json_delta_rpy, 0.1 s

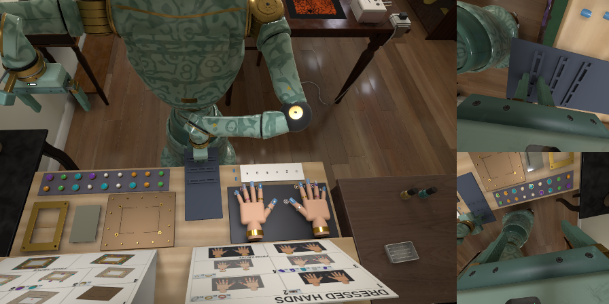R 358 -295 1142, -1 1 -100, 1 -100 -1, 110. L 338 40 801, 1 0 -100, 100 4 1, 18. Base. Camera 784 75 1682, -47 7 -88, 5 100 5

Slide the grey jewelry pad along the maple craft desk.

{"left": {"position": {"x": -1.7, "y": -0.4, "z": 0.0}, "grip": 0.13}}
